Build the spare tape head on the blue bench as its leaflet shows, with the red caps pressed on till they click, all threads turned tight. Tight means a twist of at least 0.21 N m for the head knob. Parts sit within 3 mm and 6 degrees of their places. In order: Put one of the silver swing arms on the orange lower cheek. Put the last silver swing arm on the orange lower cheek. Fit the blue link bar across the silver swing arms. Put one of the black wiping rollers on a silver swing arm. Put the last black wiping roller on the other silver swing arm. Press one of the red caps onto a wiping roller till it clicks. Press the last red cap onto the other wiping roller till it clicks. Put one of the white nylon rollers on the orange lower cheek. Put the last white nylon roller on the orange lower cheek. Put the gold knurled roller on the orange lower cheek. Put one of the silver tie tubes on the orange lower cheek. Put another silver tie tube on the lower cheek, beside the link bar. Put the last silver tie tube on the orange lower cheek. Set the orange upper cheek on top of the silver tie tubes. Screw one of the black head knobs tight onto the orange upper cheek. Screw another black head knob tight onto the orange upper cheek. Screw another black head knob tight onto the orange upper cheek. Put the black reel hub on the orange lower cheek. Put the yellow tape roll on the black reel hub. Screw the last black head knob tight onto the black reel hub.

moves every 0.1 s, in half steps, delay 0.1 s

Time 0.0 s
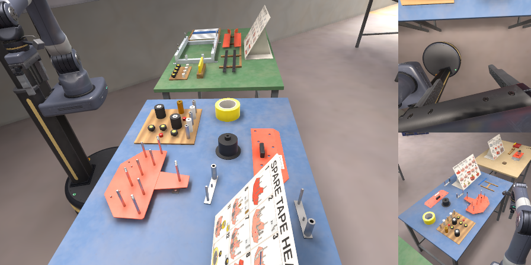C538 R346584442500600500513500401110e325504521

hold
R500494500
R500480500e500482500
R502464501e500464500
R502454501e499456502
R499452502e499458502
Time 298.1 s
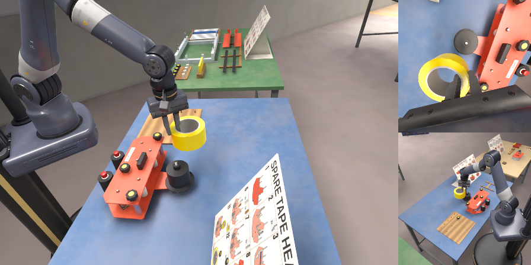C538 R465613399500600501408501462020e403500417

R459496412
R466506428
R475514450
R488510476
hold
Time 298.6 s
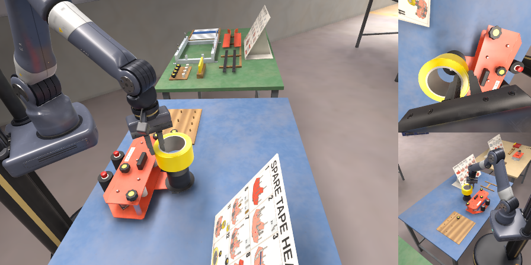C538 R456615379500600501408501462020e399500408

hold
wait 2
R499496502501500498500
R499508502
R499526502
R499536502
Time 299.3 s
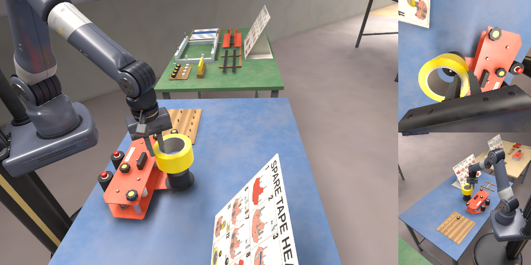C538 R456616379500600501408501462020e400500407

R500532500
R500528500
R499520502
R499512502
hold
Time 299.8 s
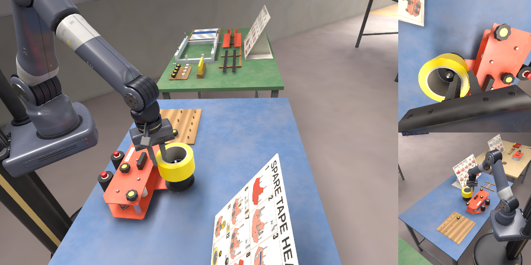C538 R456625379500600501408501462020e404504405

R497496501499500497500
hold
R500496500
hold
R500500500
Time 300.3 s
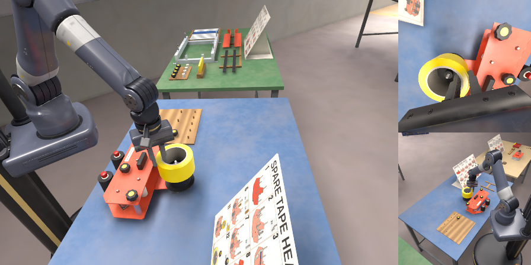C538 R456626379501600500408501462020e404504405

R499518502
R499536502
R499542502
R500538500
R499528502
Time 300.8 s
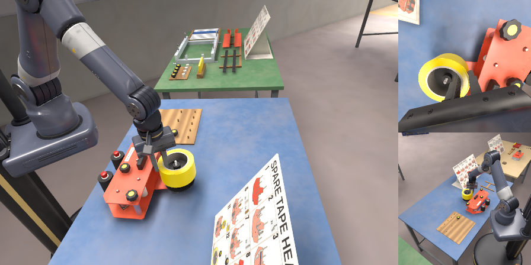C538 R456632379501600500408501462020e408508403

R499514502
R499504502
hold
R498498499
hold
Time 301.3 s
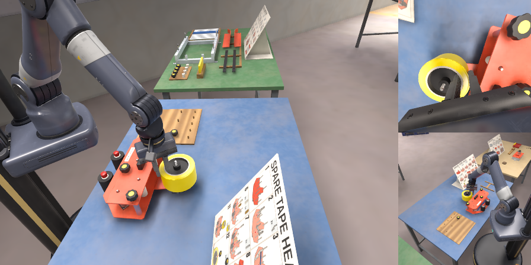C538 R456637379501600500408501462020e410510402

hold
hold
R499498502500500500510
R499498502500500500508
hold
hold
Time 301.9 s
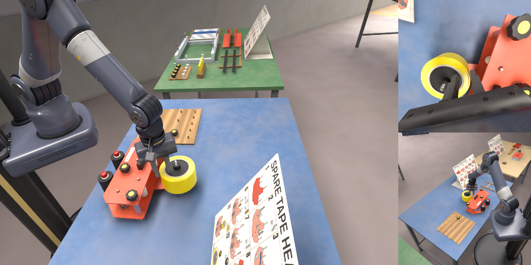C538 R456637379501600500408501462028e410510402

R499482502
R499450502500498500500
R499440520500482500500
R497452548500456500500
R497474569500436500520
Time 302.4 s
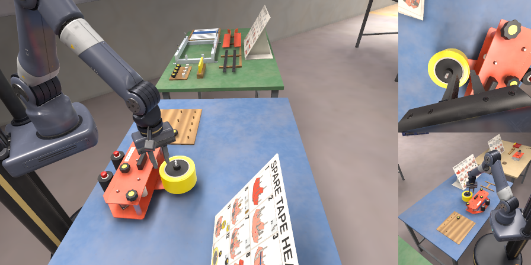C538 R456628382501600501412501453028e406506405

R498490576500430500500
R499498579500430500500
R499498579500428500500
R497500578500428500500
R498500576500430500500
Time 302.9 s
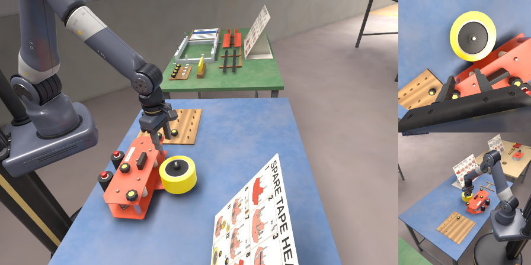C538 R456625403501600501461501408048e404501416

R500498577500430500500
R499500579500428500500
R497508578500428500500
R498518576500430500500
R500532577500430500500
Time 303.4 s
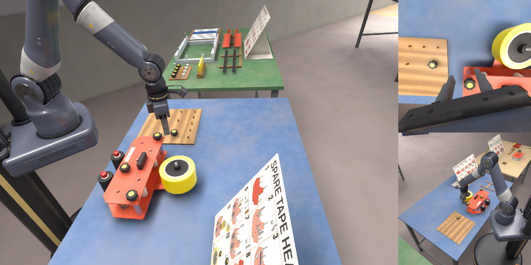C538 R455627425501600500528500404048e404500426

R498546576500430500500
R499556579500428500500
R500560577500430500500
R499558570500436500500
R498548558503446499500
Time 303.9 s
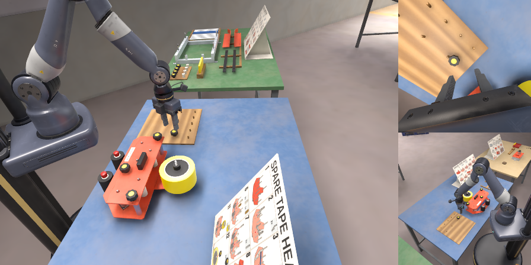C538 R455641446500600499581500442048e413507438

R499532540503462499500
R500512518500484500500
hold
hold
hold
R498522499
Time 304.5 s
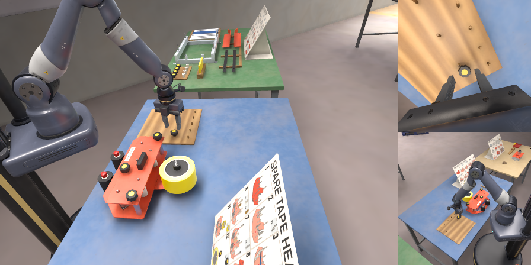C538 R455647453500600500593500462048e418512444

R500542500
R500544500
R500530500
R498514499
R498504499
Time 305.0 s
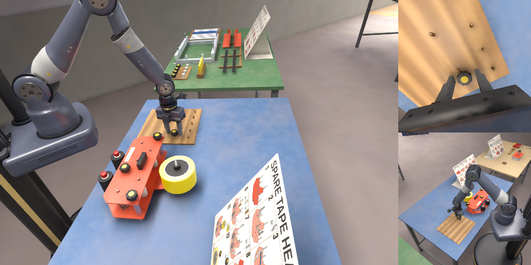C538 R455656453500600500592500462048e423518446

hold
R498498499501500498460
R498498499501500498460
R500498500500500500460
R500498500500500500463
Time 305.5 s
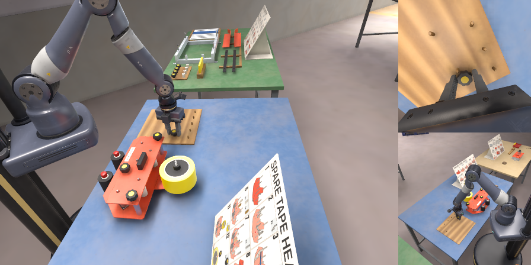C538 R455656453501600500592500462032e423519446

hold
hold
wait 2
R499466497
R500434491
R502422467500496500500
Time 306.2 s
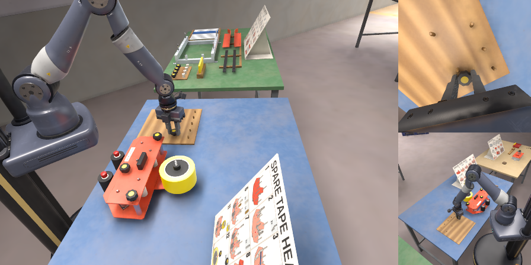C538 R455653453501600500592500462030e422517445

R507426440499492502500
R512432422499488502500
R512436414500486500500
R512444409500488500500
R513450407500488500500
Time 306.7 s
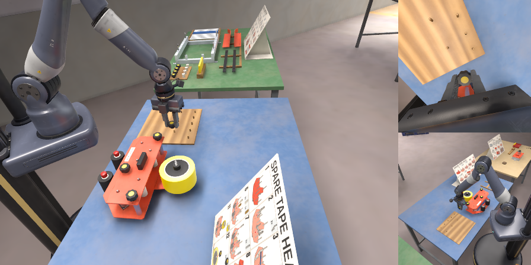C538 R458633437500600501595500470030e410504433

R516462402500486500500
R516474398498484499500
R515486395497484501500
R514492397497486501500
R516492393500486500500
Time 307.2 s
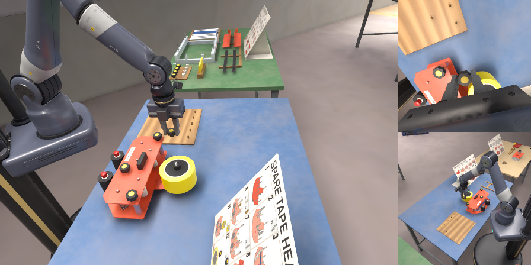C538 R462624410500600501599500483030e407502420

R516492398500486500500
R513494412498488499500
R511494433498490499500
R504496466
R501498489
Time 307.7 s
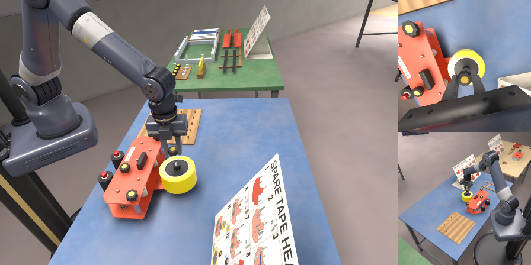C538 R466623385500600501600500495030e409506408

hold
hold
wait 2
R498500504
hold
hold
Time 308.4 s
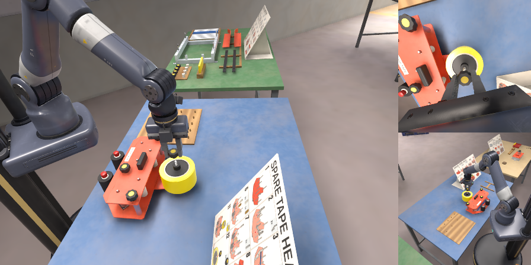C538 R467623384500600501600500496030e409507407

R499498502
hold
R499502502
R500516500
R500530500
R500528500
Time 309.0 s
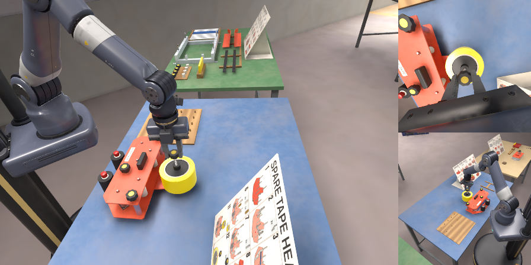C538 R467625384500600501600500496030e410507407

R499520502
R497516501
R498514499
R500508500
hold
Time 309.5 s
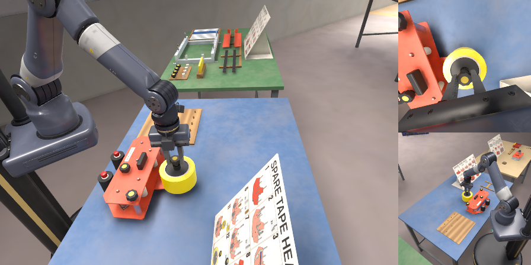C538 R467631384500600501600500496030e413510406

hold
R500500500500544500500
R500500500500588500500
R499500502500604500500
R499500502500606500500
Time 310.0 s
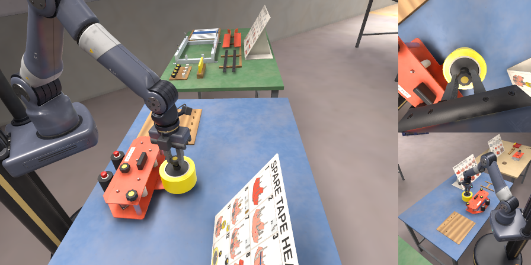C538 R467631384500600501589500455030e413510406

R499500502502606501500
R499500502502606501500
R499500502502608501500
R499500502502608501500
R499500502502606501500
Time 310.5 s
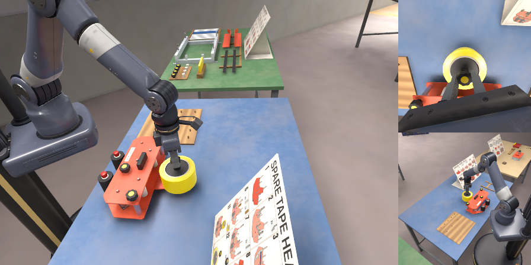C538 R467631384501600500510500400030e413510406

R499500502502606501500
R499500502503606499500
R499500502503606499500
R501500503503606499500
R501500503503606499500
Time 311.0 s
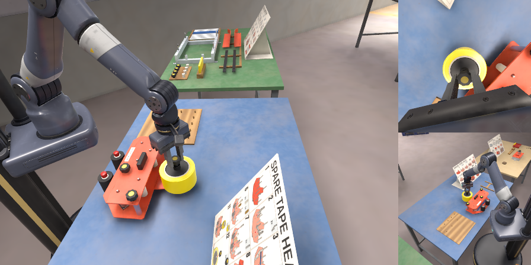C538 R467631384500600500421500439030e413510406

R501500503503606499500
R501500503503604499500
R501500503503606499500
R501500503501608498500
R501500503501604498500
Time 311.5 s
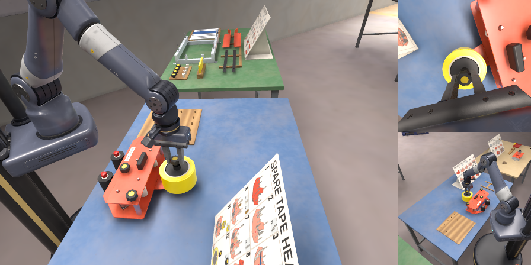C538 R467631384499600500406499535030e413511406

R501500503501604498500
R501500503501606498500
R502500501501606498500
R502500501501606498500
R502500501501598498500
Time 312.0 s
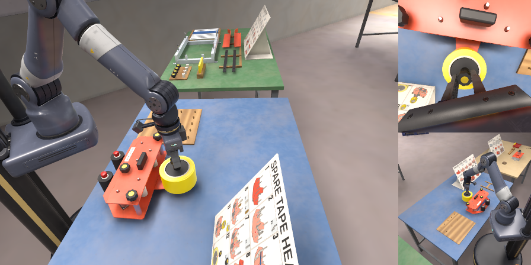C538 R467631384500600501478499598030e413511406

R502500501501562498500
hold
hold
hold
R502500501501500498510
